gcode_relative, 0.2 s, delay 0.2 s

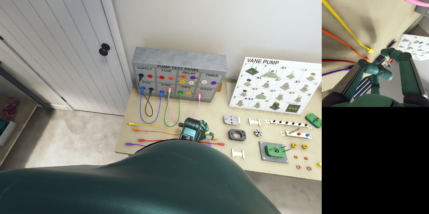R 455 -121 887, 52 -56 -64, 44 -47 77, 35, tips 0 30 107, 21 12 152, -21 12 152. Base. Head 18 61. Camera 93 21 1688, 47 15 -87, 32 -95 0

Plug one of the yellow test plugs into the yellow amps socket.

G91 G1 X-0.1 Y0.3 Z-1.1 A0.0 B0.0 C0.0 S35.0
